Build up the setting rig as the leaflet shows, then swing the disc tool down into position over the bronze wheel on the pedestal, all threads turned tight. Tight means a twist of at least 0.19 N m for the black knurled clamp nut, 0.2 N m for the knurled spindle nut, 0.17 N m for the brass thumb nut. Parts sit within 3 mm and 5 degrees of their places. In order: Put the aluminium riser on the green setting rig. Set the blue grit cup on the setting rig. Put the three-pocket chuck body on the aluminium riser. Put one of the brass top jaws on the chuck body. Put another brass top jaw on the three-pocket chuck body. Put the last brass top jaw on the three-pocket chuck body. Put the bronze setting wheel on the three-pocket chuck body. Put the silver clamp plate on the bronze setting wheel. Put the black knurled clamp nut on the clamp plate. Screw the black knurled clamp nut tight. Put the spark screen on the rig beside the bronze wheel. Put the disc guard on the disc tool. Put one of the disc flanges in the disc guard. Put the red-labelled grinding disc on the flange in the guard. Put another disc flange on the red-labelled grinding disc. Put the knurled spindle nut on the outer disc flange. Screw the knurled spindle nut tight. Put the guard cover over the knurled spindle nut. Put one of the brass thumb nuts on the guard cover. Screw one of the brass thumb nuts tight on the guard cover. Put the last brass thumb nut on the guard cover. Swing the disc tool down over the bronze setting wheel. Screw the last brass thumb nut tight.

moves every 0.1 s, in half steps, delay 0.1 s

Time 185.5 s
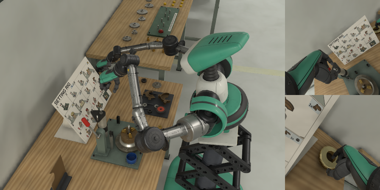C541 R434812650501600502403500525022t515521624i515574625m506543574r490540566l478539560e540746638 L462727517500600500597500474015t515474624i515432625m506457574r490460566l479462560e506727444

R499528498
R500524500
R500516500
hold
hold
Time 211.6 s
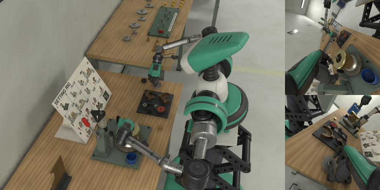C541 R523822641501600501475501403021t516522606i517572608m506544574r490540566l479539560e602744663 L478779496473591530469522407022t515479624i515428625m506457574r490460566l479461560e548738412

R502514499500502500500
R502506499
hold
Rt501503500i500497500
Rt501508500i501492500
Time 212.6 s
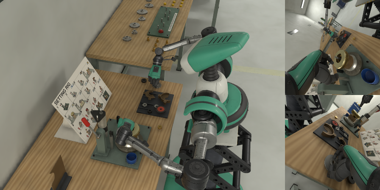C541 R523825641501600501474501403010t517529606i518565607m506544574r490540566l478539559e601744663 L478779496473591530469522407022t515479624i515428625m506457574r490460566l479461560e548738412

Rm500500497r500500497
Rt501508497i501491497m500500497r500500497l501501498
Rm500500497l501501498
R500498500t501508497m500500497r500500497l500500498
R500492500t500505498i501493498m500500497r500500497l500500498
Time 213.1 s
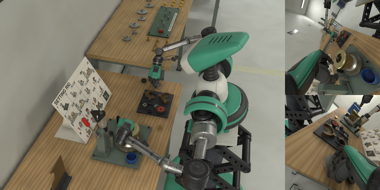C541 R523825641501600501474501403009t517529606i518564607m506544568r490540561l479540555e601744663 L478779496473591530469522407022t515479624i515428625m506457574r490460566l479461560e548738412

R500484500t500503499i501496499m500500497l500500498
R500472500m500500497r500501498l500501498
R500468500
R500476500i500495498m500501498r499501499l500501499
Rt501504498i501494497r499501499l500501499
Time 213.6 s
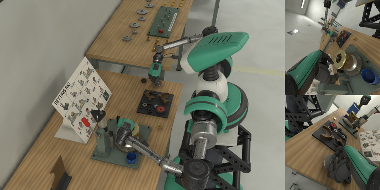C541 R523820641500600501474501403009t517529606i518564608m506544564r491541558l479541552e603744663 L478779496473591530469522407022t515479624i515428625m506457574r490460566l479461560e548738412

Rt500505498i501493497
Rt500506497i501492496r500501499
Rt500508497m500500499r500501499l500500499
R494488485t501508496i502491495 L511482496
R485470458t501510496i502490495r500501499 L530452492
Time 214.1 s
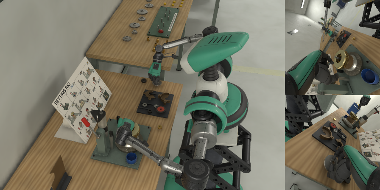C541 R522819641501600501474501403010t518529607i518564608m506545563r490542556l478542551e603744663 L479778496473591530469522407022t515479624i515428625m506457574r490460566l479461560e549738412

R476456429 L554426485
R471452408 L575416478
R468454396 L586418474
R466456393 L587422476
R465458394e443492500 L582434479
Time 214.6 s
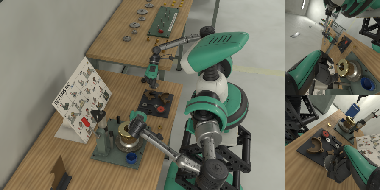C541 R516809621501600501474501403009t518529607i518564608m506545563r490543556l478542551e598743664 L495760492472591530469521407022t515479624i515428625m506457574r490460566l479461560e563735410

R464458392 L571450480
R464460392 L549470486
R464460392 L524486493
R464462392
R464462392e413484476 L500500500
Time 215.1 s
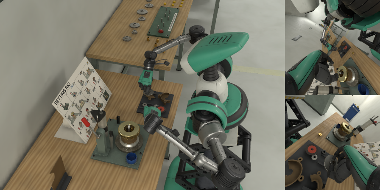C541 R506799594501600501474501403009t518529607i518564608m506545563r490543556l478542551e581742662 L507751489472591530469521407022t515479624i515428625m506457574r490460566l479461560e577736411

R464462392e411478468
R464460392499500503500e411478461
R465460391e411478452
R464464392e410478443
R464464392e417474439
